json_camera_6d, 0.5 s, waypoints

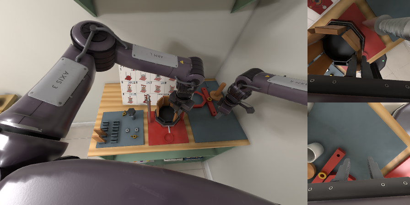R 388 68 686, 0 58 82, -65 62 -44, 40. L 127 51 615, 0 58 81, 75 54 -38, 9. Base. Head 11 54. Camera 729, 0 -58 -82
{"right": {"position": [0.388, 0.068, 0.686], "rotation": [0.758, 0.533, -0.375, -0.652, 0.620, -0.436], "gripper": 0.040}, "left": {"position": [0.127, 0.051, 0.615], "rotation": [0.659, -0.610, 0.440, 0.752, 0.536, -0.384], "gripper": 0.009}, "base": [0.000, 0.000, 0.000], "head": [0.196, 0.950]}

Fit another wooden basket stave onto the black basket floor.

{"right": {"position": [0.388, 0.068, 0.686], "rotation": [0.758, 0.533, -0.376, -0.652, 0.621, -0.436], "gripper": 0.040}, "left": {"position": [0.127, 0.052, 0.616], "rotation": [0.659, -0.609, 0.440, 0.752, 0.536, -0.384], "gripper": 0.022}, "base": [0.000, 0.000, 0.000], "head": [0.196, 0.950]}
